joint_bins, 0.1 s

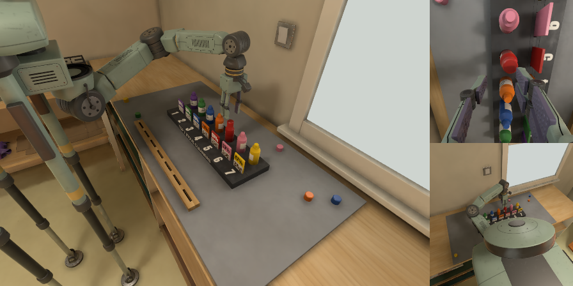R joints -26 108 82 93 71 97 20, 701 -210 164, 0 -1 -100, -100 0 0, 46. Torso joints 619. Base. Camera 242 -784 606, 43 64 -64, 84 -54 2

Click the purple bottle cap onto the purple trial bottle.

122 126 129 125 131 128 138 97 128 128 128 128
